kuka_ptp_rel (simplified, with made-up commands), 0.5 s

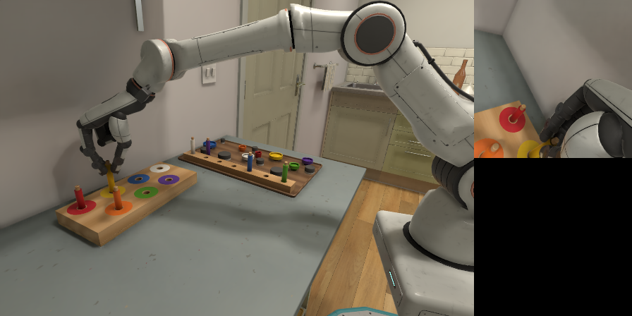R joints -4 40 64 3 43 -34, 862 104 966, 7 0 -100, 95 31 6, 3, tips 22 53 176, 33 76 178, 9 79 178, -14 60 80, -31 59 72. Torso joints 441. Base. Camera 405 593 1248, 24 -89 -39, -96 -27 3

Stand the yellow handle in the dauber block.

PTP_REL {A1 0.01, A2 0.89, A3 2.38, A4 2.20, A5 -3.72, A6 -0.42}
GRIP(0.0)
SET_index({index_x 0.3, index_y 1.0, index_z 0.9})
SET_ring({ring_x -0.8, ring_y 0.9, ring_z -1.0})
